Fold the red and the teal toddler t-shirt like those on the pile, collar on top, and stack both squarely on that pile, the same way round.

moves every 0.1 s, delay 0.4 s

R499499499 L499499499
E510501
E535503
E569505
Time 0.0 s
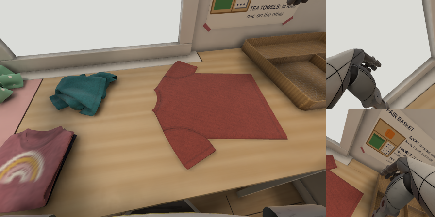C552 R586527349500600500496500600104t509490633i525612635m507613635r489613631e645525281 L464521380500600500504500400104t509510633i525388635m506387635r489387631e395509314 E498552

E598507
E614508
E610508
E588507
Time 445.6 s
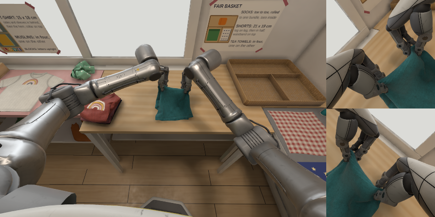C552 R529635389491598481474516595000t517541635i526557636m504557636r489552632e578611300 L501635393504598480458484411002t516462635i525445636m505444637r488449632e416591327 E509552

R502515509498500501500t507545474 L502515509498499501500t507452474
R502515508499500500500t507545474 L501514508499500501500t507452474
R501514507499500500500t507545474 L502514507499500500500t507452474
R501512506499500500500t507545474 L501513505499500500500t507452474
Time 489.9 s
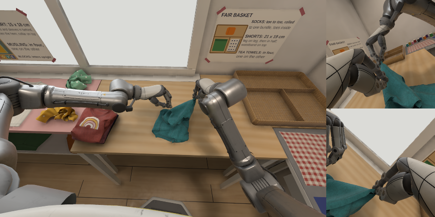C552 R541626368492597521477478595000t519552632i528557636m505543629r488550631e582633270 L506631359555583499420552470000t518451633i526442637m506451632r488445631e384573317 E509552

R501499499497499502500t504533479 L511498488505507506500t494534501i501471500m500467503r500475500
R501499500496499502500t504533479 L513498487505509508500i500477498m500479500
R502499500495499502500t504533479 L514499487506510510500i498488498m500488499r500488499
R501499500495499502500t504533479 L514499487506511510500t500503500
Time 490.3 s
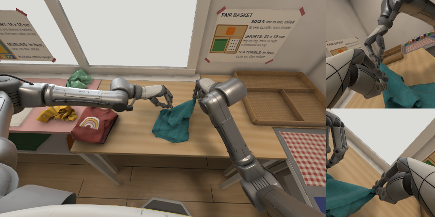C552 R541626368492598520477479595000t519552632i528557637m505543629r488550631e582633270 L507631358553585499418551473003t517459633i527438638m506442635r488437632e384572318 E509552

R501499499495498502500t504533479 L514499486506511510500i498499499
R501498499495498503500t504533479 L513499487507511510500t500499500r500498500
R501498500495499503500t504533479 L512500489507511510500i499501499
R500499500495499502500t504533479 L511500490506510510500t500499500m501501499
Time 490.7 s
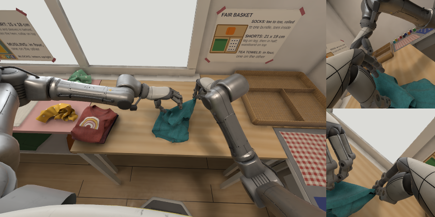C552 R541626368489599513476485596000t519552632i528557636m505543629r488550631e583631273 L512631354542591500410542489060t512488634i527411637m506413636r488414632e389569322 E509552

R501499500495499502500t504533479 L511501491506510510500
R501499500496499502500t504533479 L510501491506511510500
R501499500496499502500t504533479 L509501492506511510500
R501499499495499502500t504533479 L508502493507511510500
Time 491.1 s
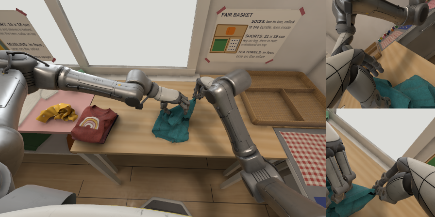C552 R541626368485599505474491596000t519552632i528557636m505543629r488550631e583630276 L516631349528596503404528508061t512488634i525411636m506411636r488411631e397561330 E509552

R500499499495499503500t504533479 L507502494507511510500
R500499500495498502500t504533479 L507502494506510510500
R501499500495498502500t504533479 L506503495506510510500
R501499500495499502500t504533479 L505503496507511510500
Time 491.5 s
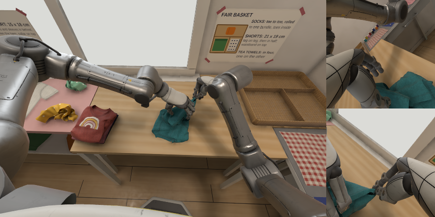C552 R541626368482598498473497596000t519552632i528557636m505543629r488550631e583628278 L520632347514599509404512525060t512487634i525411635m507412635r488411632e407555335 E509552

R500499500495499502500t504532479 L503504496507511510500
R500498500496499502500t504531480 L502504496506509509500
R500499499497499502500t504531480 L501506498504507507500
R500499499t504531480 L501510500502504505500
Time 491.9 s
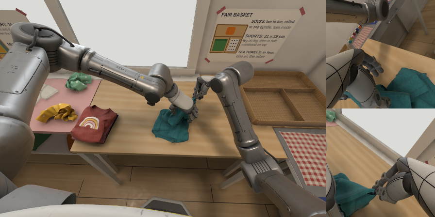C552 R541626368479597490470504595000t519553631i528557637m505543629r488550631e583626281 L522634345502599517409494541060t512487634i525411635m507412635r488411632e418549340 E509552

Rt504531480 L500514502501502502500
Rt504530480 L499516503
Rt504530480 L499516503
Rt504530480 L499514502
